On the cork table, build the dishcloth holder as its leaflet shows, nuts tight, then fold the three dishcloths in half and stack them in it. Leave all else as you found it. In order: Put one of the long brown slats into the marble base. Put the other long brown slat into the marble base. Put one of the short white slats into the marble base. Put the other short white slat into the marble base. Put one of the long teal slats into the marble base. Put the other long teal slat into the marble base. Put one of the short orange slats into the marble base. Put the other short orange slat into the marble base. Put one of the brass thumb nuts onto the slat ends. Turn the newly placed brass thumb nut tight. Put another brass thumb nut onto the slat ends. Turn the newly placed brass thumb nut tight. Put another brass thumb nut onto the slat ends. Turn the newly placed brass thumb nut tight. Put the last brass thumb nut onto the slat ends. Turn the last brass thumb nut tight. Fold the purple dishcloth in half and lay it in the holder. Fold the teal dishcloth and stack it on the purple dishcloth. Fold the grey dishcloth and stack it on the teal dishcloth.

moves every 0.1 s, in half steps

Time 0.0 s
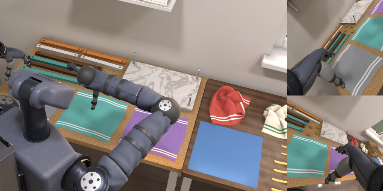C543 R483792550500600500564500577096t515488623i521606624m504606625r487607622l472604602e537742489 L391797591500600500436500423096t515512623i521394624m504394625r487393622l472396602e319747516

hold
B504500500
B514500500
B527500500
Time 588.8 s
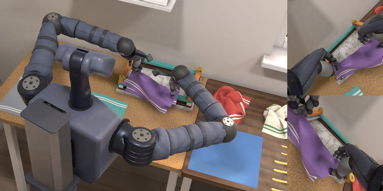C543 R558820598500600500511500599041t515518625i521574626m504573625r488574621l472590609e594776502 L517803610500600500453499411000t516455622i519441626m504441624r488446622l472445609e428749612

Rt500504500i500494500m500496500r500495500
Rt500504500i500494500m500496500r500495500
Rt500504500i500494500m500496500r500495500
Rt500505500i500494500m500496500r500495500
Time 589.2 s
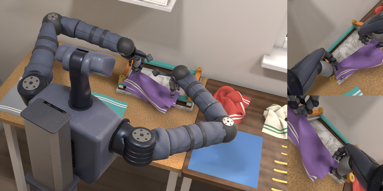C543 R558820598500600500511500599030t515522625i521566626m504568625r488567621l472590609e594776502 L517803610500600500453499411000t516455622i519441626m504441624r488446622l472445609e428749612

Rt500505500i500494500m500496500r500495500
Rt500505500i500494500m500496501r500495500
Rt500505500i500494500m500496501r500495500
Rt500505500i500494500m500495500r500495500
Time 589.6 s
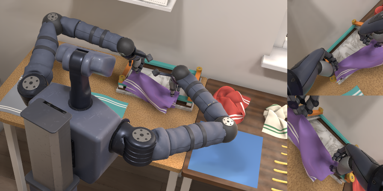C543 R558820598500600500511500599019t515528625i521559626m504563626r488561622l472590609e594776502 L517803610500600500453499411000t516455622i519441626m504441624r488446622l472445609e428749612

Rt500505500i500494500m500494500r500495500
Rt500505500i500493500m500494500r500495500
Rt500506500i500493500m500494500r500495500
Rt500506500i500492499m500494500r500495500
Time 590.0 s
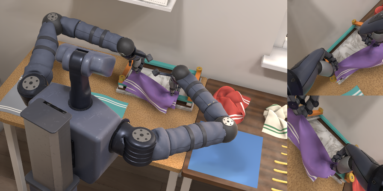C543 R558820598500600500511500599007t515533625i521553626m504556626r488555622l472590609e594775502 L517803610500600500453500411000t516455622i519441626m504441624r488446622l472445609e428749612

Rt500506499i500493498m500494499r500495500
Rt500507499m500494499r500495500
Rt499508499m500494500r500495500
Rt499502499m500495500r500495500
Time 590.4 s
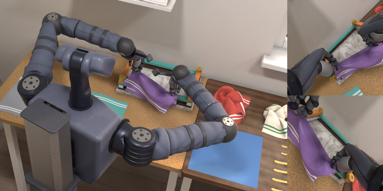C543 R558820598500600500511500599001t515534626i521550626m504550626r488549622l472590609e594775502 L517803610500600500453500411000t516455622i519441626m504441624r488446622l472445609e428749612

Rt500513496i499492497m501497498
Rt502524491i498486494m501494496
Rt503533486i498482492m501492495l500499500
hold
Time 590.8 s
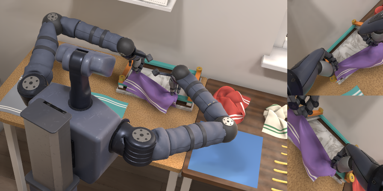C543 R558820598500600500511500599000t515536625i519549625m504549625r488547622l472589609e594775502 L517803610500600500453500411000t516455622i519441626m504441624r488446622l472445609e428749612

hold
Rm501493496l500498500
hold
hold
R500500500l500498500
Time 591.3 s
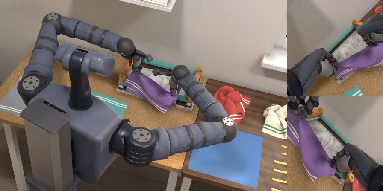C543 R558820598500600500511500599000t516536625i520549625m505548625r488547622l472587609e594775502 L517803610500600500453500411000t516455622i519441626m504441624r488446622l472445609e428749612

R501496498
R503490500
R503484500l500499500
R504480498l500499500
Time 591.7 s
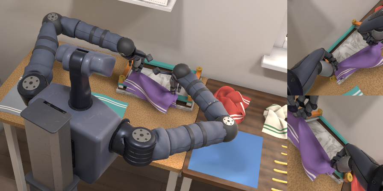C543 R559818598500600500511500599000t516537625i520549625m505548625r488547622l472584609e594775502 L517803610500600500453499411000t516455622i519441626m504441624r488446622l472445609e428749612

R505478497
R507478498l500499500
R508478496l500499500
R511478496l500499500
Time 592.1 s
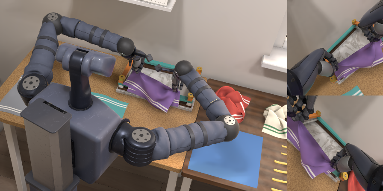C543 R560813597500600500511500599000t516537625i520549625m505548625r488547622l472583609e595772501 L517803610500600500453499411000t516455622i519441626m504441624r488446622l472445609e428749612

R511480496l500499500
R511480496l500499500
R511480496l500499500
R508480496l500499500
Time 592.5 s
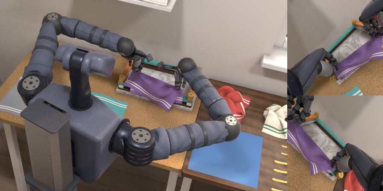C543 R563809596500600500511500599000t516537625i520549625m505549625r488547622l472582609e595771500 L517803610500600500453500411000t516455622i519441626m504441624r488446622l472445609e428749612

R507478498l500499500
R504478498l500499500
R503482500l500499500
R503486500l500499500
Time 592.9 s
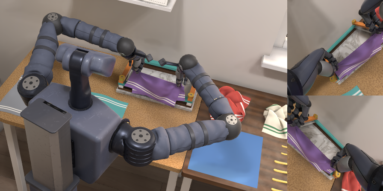C543 R563804596500600500511500599000t516537625i520549625m505549625r488547622l472581609e595769500 L517803610500600500453500412000t516455622i520441626m504441624r488446622l472445609e428749612

R501490498l500499500
Rl500499500 Lr500501500
R500498500l500499500
Rl500499500
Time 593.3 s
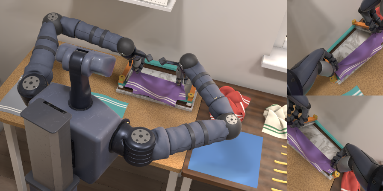C543 R563803596500600500511500599000t516537625i520549625m505549625r488547622l472580609e595768500 L517803610500600500453499412000t516455622i520441626m504441624r488447622l472445609e428749612

Rl500499500
Rl500498500
hold
R502500501 L499500502
R502502504l500498500 L501502506
R503504510 L503504510
R505506517 L503506515
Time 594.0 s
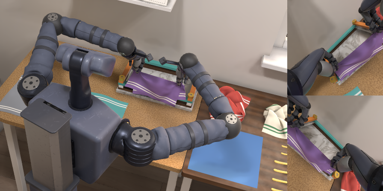C543 R564804597500600500511500599000t516537625i520549625m505549625r488547622l472576609e595768501 L518804611500600500454500411000t516455622i520441626m504441624r488447622l472445609e428750612

R507506521l501498500 L505508522
R509508525 L507510526
R509510527 L507512526
R509510527l500499500 L507512526
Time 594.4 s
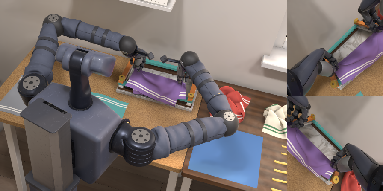C543 R565806603500600500511500599000t516537625i520549625m505549625r488547622l473575609e593769505 L519806616500600499453499412000t516455622i520441626m504441624r488447622l472445609e429752613

R509512527 L507512526
R509512527l500499500 L507514526
R510514526l500499500 L507516526
R509514525 L507516526
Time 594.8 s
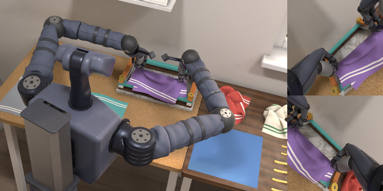C543 R567808609500600500511500599000t516537625i520549625m505549625r488547622l473574609e591770509 L521809622500600499453499412000t516455622i520441626m504441624r488447622l472445609e429754613

R509514525l500499500 L507516526
R509514527501502498500l500499500 L507518526
R509516527 L509518525e506502499
R509516525l500499500 L507518523e506502499
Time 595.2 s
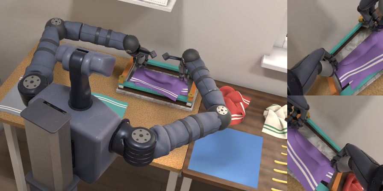C543 R569812615500600500512500599000t516537625i520549625m505549625r488547622l472573609e589772514 L523813628500600499454499411000t516455622i520441626m504441624r488447622l472445609e430756613

R510516523l500499500 L507518523
R509518525 L505522522
R509518525l500499500 L505522522
R509518525l500499500 L507522521
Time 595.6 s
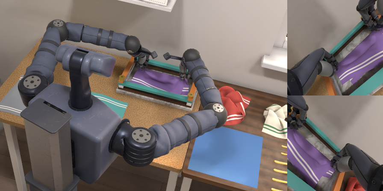C543 R571816620500600500512500599000t516537625i520549625m505549625r488547622l472572609e586774518 L524817632500600499453499412000t516455622i520441626m504441624r488447622l472445609e432759613

R507516523 L507522521
R507518523l500498500 L507524521
R509518525 L505524522
R509518525 L505522522
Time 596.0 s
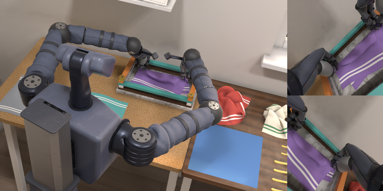C543 R572820626500600500512500599000t516537625i520549625m505549625r488547622l472570609e583775522 L526822637500600499453499411000t516455622i520441626m504441624r488447622l472445609e434762614

R508518522l500498500 L505522519
R507516521 L505520517
R508512516 L504516514
R506508512l500498500 L503514510
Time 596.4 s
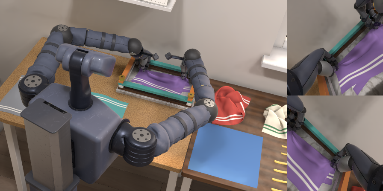C543 R574823630500600500512500599000t516537625i520549625m505549625r488547622l472568609e579777526 L527826641500600499453499412000t516455622i520441626m504441624r488447622l472445609e435765613

R504506508500500500500 L502510507
hold
Rl501498500
hold
hold
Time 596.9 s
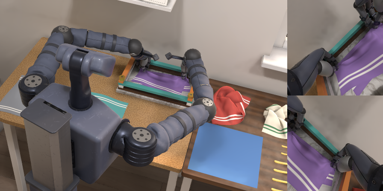C543 R574824631500600500512500599000t516537625i521549625m505549625r488547622l473566609e578777528 L527828642500600500453499411000t516455622i520441626m504441624r488447622l472445609e436765613

R498494496l500498500 L498492499
R497488490 L497484495
R497478485 L496476489
R495472481l500498500 L496470486e493476499
